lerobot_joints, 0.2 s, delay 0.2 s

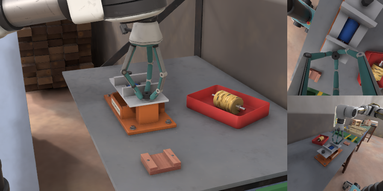R joints 110 35 -99 126 98 -83 86, 483 -47 891, 0 0 -100, 100 7 0, 21, tips 0 -16 198, 18 5 199, -11 12 198. Torso joints 264. Camera 270 -1012 1297, 19 90 -38, 98 -21 -2
{"j1.pos": 110.2, "j2.pos": 35.0, "j3.pos": -99.1, "j4.pos": 126.1, "j5.pos": 98.3, "j6.pos": -82.6, "j7.pos": 85.7, "grip.pos": 12, "thumb_x.pos": 0.0, "thumb_y.pos": -16.2, "thumb_z.pos": 198.1, "index_x.pos": 18.5, "index_y.pos": 5.0, "index_z.pos": 199.1, "middle_x.pos": -10.9, "middle_y.pos": 11.6, "middle_z.pos": 198.4, "t1.pos": 263.6}

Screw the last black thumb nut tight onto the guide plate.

{"j1.pos": 111.5, "j2.pos": 34.5, "j3.pos": -100.4, "j4.pos": 125.8, "j5.pos": 98.8, "j6.pos": -81.5, "j7.pos": 114.6, "grip.pos": 22, "thumb_x.pos": 0.0, "thumb_y.pos": 14.8, "thumb_z.pos": 185.0, "index_x.pos": -31.0, "index_y.pos": -7.2, "index_z.pos": 174.9, "middle_x.pos": 21.4, "middle_y.pos": -19.7, "middle_z.pos": 177.6, "t1.pos": 263.7}
